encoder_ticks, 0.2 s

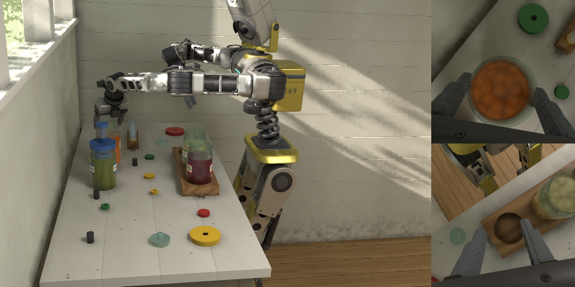R joints 89 50 -83 126 -62 92 -81, 260 -133 245, -40 16 -90, 36 93 0, 46. L joints 92 5 -104 56 -70 52 -22, 588 -69 184, 19 -45 -87, -92 -39 0, 82. Torso joints 455. Base. Camera 517 1670 750, -19 -92 -34, -98 18 5
3057,2621,1103,3486,1345,3091,1126,46,3095,2105,865,2682,1257,2640,1796,82,455,0,0,2048

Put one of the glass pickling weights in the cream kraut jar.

3028,2718,1048,3556,1259,3049,1098,46,3144,2175,881,2834,1261,2654,1798,71,455,0,0,2048
